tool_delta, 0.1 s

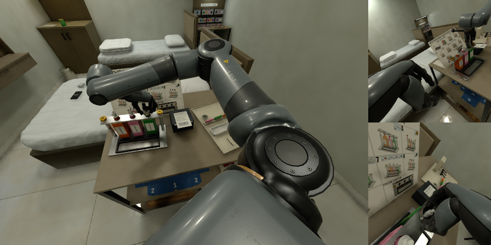R -178 392 429, 0 100 1, 90 0 44, 27, tips 17 24 123, 25 68 124, 6 66 124, -14 43 57. L -629 259 149, 34 94 6, -15 12 -98, 12, tips 17 -26 124, 25 -67 125, 6 -44 75, -13 -40 66. Base. Head -38 48. Camera 563, 0 74 67, 100 0 0

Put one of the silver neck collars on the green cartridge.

R500500500500499499486t500501500i500499500m500499500r500500500 L500500500t501500500i500501500m500500500r500500500 B500500500
